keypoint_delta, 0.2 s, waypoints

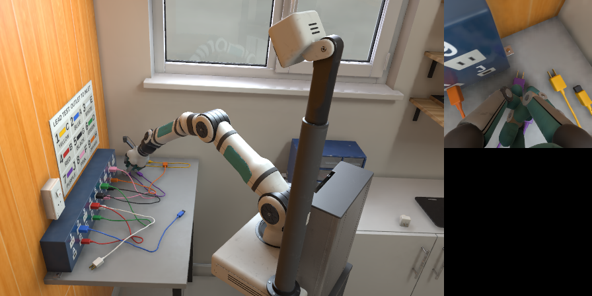R -396 906 1419, -57 78 26, 82 51 27, 23, tips 0 24 108, -23 9 80, 14 20 147, 4 -9 127, -23 -8 147. Base. Camera 944, 3 48 88, 100 -5 0

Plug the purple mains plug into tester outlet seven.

R494513502495497499503502502t500504492i503498513m500500499r504497494l500500500 B500500500
